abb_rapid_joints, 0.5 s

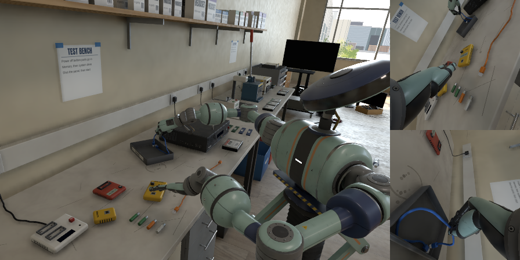R joints 101 106 -104 102 45 -39 -5, 437 -723 898, 17 -69 -71, 98 15 8, 0, tips 17 37 126, 25 50 126, 9 51 127, -10 43 55. L joints 84 14 -90 102 49 -56 23, 527 -125 849, 35 4 -94, -35 93 -9, 30, tips 55 -104 74, 27 -143 97, 4 -153 102, -17 -145 97. Torso joints 285. Camera 734 639 1460, -32 -88 -35, -95 32 7
T_ROB_R: MoveAbsJ [101.4,106.0,-103.7,102.4,45.4,-39.3,-5.1], vmax, fine, tool0;
T_ROB_R: g_MoveTo 0.0;
T_ROB_R: Set_thumb [17.1,36.9,125.6];
T_ROB_R: Set_index [24.7,50.4,125.8];
T_ROB_R: Set_middle [9.0,51.0,127.1];
T_ROB_R: Set_ring [-10.2,43.0,55.5];
T_ROB_L: MoveAbsJ [83.5,14.2,-89.9,102.0,48.5,-56.5,23.2], vmax, fine, tool0;
T_ROB_L: g_MoveTo 29.6;
T_ROB_L: Set_thumb [55.1,-103.6,74.4];
T_ROB_L: Set_index [26.8,-143.2,96.8];
T_ROB_L: Set_middle [4.3,-153.2,102.3];
T_ROB_L: Set_ring [-17.3,-144.9,97.5];
Set_torso [284.9];

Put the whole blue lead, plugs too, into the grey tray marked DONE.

T_ROB_R: MoveAbsJ [95.5,97.3,-106.9,84.3,73.8,-22.2,-26.7], vmax, fine, tool0;
T_ROB_R: Set_thumb [16.7,60.0,116.9];
T_ROB_R: Set_index [21.2,41.1,121.9];
T_ROB_R: Set_middle [5.7,39.6,120.8];
T_ROB_R: Set_ring [-10.1,42.2,56.0];
T_ROB_L: g_MoveTo 30.0;
T_ROB_L: Set_thumb [55.4,-103.9,73.7];
T_ROB_L: Set_index [27.0,-143.1,96.5];
T_ROB_L: Set_middle [4.7,-153.2,102.5];
T_ROB_L: Set_ring [-17.3,-145.0,97.3];
